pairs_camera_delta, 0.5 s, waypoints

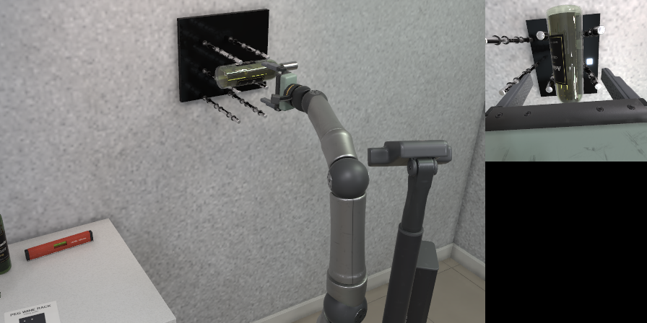R 73 -253 1823, -62 -37 69, 2 -89 -46, 110. Base. Camera 1179, 2 -89 -45

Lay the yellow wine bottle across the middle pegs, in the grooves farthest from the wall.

position x=+11 y=+7 z=-16 rotation rx=-0.1 ry=-0.1 rz=+0.0 | base forward=+0 left=+0 turn_left=+0.0
